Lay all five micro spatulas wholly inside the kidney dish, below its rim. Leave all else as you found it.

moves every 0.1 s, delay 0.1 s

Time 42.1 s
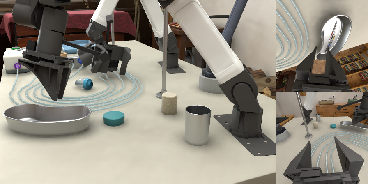C519 R487550483535518408409483462075 L451560415476594477495476403031

hold
L496504497498498500500
L492507497497497501500
L487514496497498502500
L483522494
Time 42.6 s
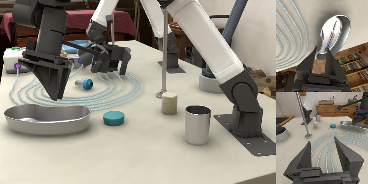C519 R487550483535518408409483462075 L451560414476594476495475403031

L488530491497499500500
L494533489497500498500
L498529488497500497500
L502524489
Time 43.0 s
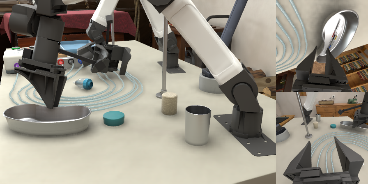C519 R487550483535518408409483462075 L448567413476594475496473404031

hold
hold
hold
L501511494498500498468
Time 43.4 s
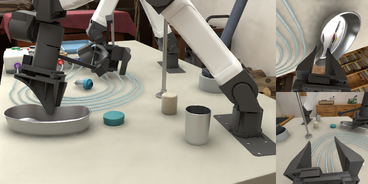C519 R487550483535518408409483462075 L449568413477594475496473404031

hold
hold
L502511495498500497500
hold
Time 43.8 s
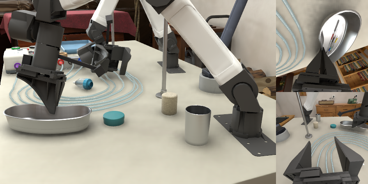C519 R487550483535518408409483462075 L448568412477594474496473404002

hold
L503505495
L504498496498499498500
L502488494499495500500
L503480491499490503500
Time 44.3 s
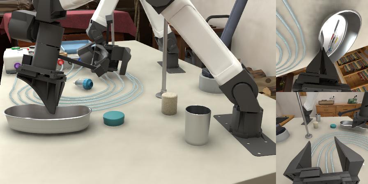C519 R487550483535518408409483462075 L448568412477594474496473404002

L511481480499481503500
L518484467499472503500
L526485452498464503500
L533484440497458502500
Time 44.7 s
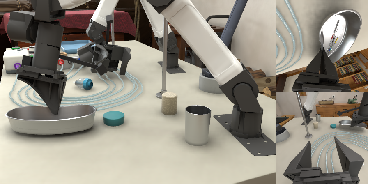C519 R487550483535518408409483462075 L452568407482594472513474404002

L534485436497455502500
L533486436497455502500
L532487438497455503500
L531488439497456502500
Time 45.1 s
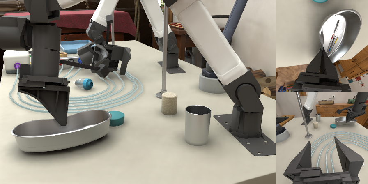C519 R487550483535518408409483462075 L461567389496594467550473418002

L529489441497460503500
L524491446497465503500
L517494458497474504500
L509498473497483504500
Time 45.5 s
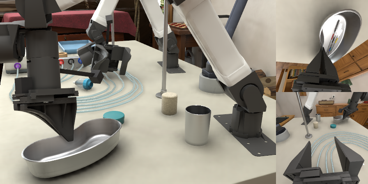C519 R487550483535518408409483462075 L468567372508594467576473441002

L504502486
L502505495497495502500
L502506499498497501500
L503508499498498500528
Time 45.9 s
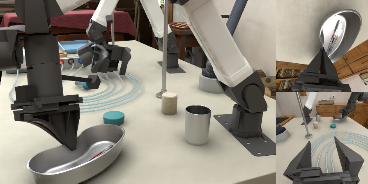C519 R487550483535518408409483462075 L469568369509594466580473446002

L503509499499498499500
hold
L501504499
hold
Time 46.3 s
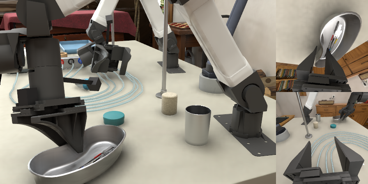C519 R487550483535518408409483462075 L470570369510594466580473447030

hold
L507489500499499497500
L513473502500499495500
L513452504502500495500
L504432505504501501520
L479424503507503518500
